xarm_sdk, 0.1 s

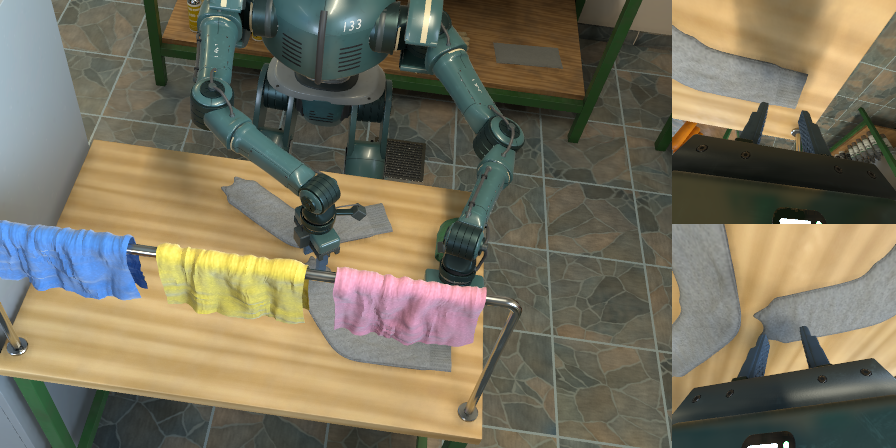R 536 52 873, 0 0 -100, 81 58 0, 44. L 661 326 881, 30 0 -95, 0 100 0, 43. Base. Camera 1476 117 2210, -61 -2 -79, -12 99 7
right.set_servo_cartesian([535.8, 52.0, 872.5, 179.7, 0.0, 125.7])
right.set_gripper_position(338)
left.set_servo_cartesian([660.7, 326.2, 881.3, 179.9, 17.8, -179.8])
left.set_gripper_position(335)
base.move(0.0, 0.0, 0.0)

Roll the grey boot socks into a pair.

right.set_servo_cartesian([535.6, 52.6, 871.4, 179.7, 0.1, 125.8])
left.set_servo_cartesian([661.3, 326.0, 880.1, 179.9, 17.8, -179.8])
base.move(0.0, 0.1, 0.0)
